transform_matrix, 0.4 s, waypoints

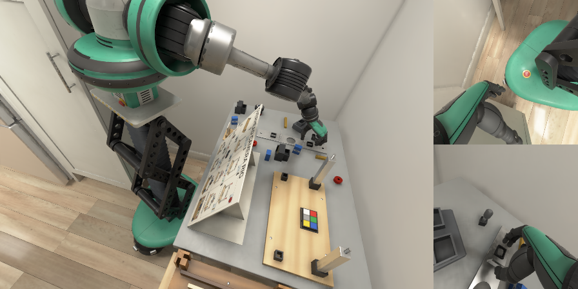R 496 -521 839, -3 9 -100, 36 -93 -10, 52, tips 15 14 124, 23 82 126, 6 80 125, -10 40 66, -22 39 60. L 70 270 516, -64 5 -76, -74 23 64, 96, tips 15 12 123, 21 -106 124, 4 -106 125, -13 -107 122, -28 -104 102. Base. Camera -311 -604 1484, 54 44 -72, 65 -76 3
right matrix: 0.934 0.356 -0.032 0.496 0.358 -0.929 0.094 -0.521 0.003 -0.099 -0.995 0.839; gripper: 0.052; thumb: 0.015 0.014 0.124; index: 0.023 0.082 0.126; middle: 0.006 0.080 0.125; ring: -0.010 0.040 0.066; little: -0.022 0.039 0.060
left matrix: -0.207 -0.737 -0.643 0.070 -0.972 0.227 0.053 0.270 0.107 0.637 -0.764 0.516; gripper: 0.096; thumb: 0.015 0.012 0.123; index: 0.021 -0.106 0.124; middle: 0.004 -0.106 0.125; ring: -0.013 -0.107 0.122; little: -0.028 -0.104 0.102
base: 0.000 0.000 0.000

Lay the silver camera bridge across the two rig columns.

right matrix: 0.937 0.349 -0.032 0.496 0.350 -0.932 0.095 -0.519 0.003 -0.100 -0.995 0.826; gripper: 0.043; thumb: 0.016 0.021 0.123; index: 0.023 0.071 0.125; middle: 0.006 0.073 0.124; little: -0.021 0.039 0.059
